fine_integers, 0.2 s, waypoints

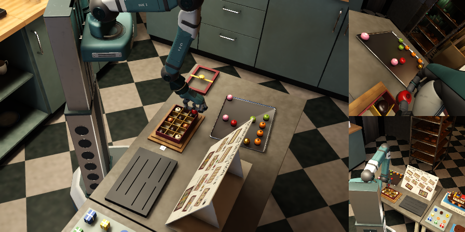R 414 -118 81, 0 0 -100, 93 -36 0, 12, tips 18 28 106, 17 65 108, 6 44 67. Base. Camera 228 -1265 1231, 6 70 -71, 100 -6 2
41389,-11792,8117,-25892,-17783,-61,1171,1763,2815,10607,1740,6543,10776,641,4429,6660,0,0,0

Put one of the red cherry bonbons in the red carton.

38781,-12916,5198,-26324,-17149,-70,869,1736,2918,10494,1786,6321,10634,643,4438,6662,23,-1,-3
